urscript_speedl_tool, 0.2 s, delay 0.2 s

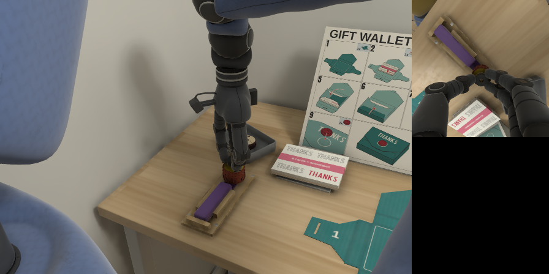R 31 482 676, 0 100 -1, -23 0 97, 18, tips 0 -21 176, 15 18 177, -15 20 178. Camera 553, -3 53 85, 100 6 0

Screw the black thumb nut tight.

speedl(in_tool([-0.003, 0.001, -0.002, 0.00, 0.00, -0.84]), a=5)
rq_move(207)
set_thumb([0.000, -0.017, 0.000])
set_index([0.000, 0.019, 0.000])
set_middle([0.000, 0.017, 0.000])
